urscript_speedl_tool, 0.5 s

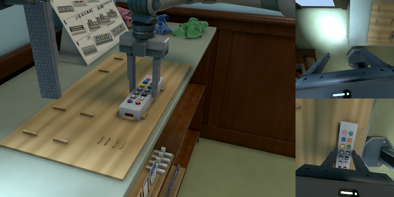R -8 416 774, 0 100 0, 94 0 -34, 59. L -134 175 259, 0 100 0, 19 0 98, 128. Base. Camera 459, 1 50 87, 100 -1 0

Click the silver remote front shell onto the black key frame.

speedl(in_tool([0.000, 0.000, 0.002, -0.01, -0.02, 0.00]), a=5) # right
rq_move(103) # right
speedl(in_tool([0.000, 0.000, 0.000, 0.00, 0.00, 0.00]), a=5) # left
rq_move(0) # left
set_base([0.000, 0.000, 0.000])
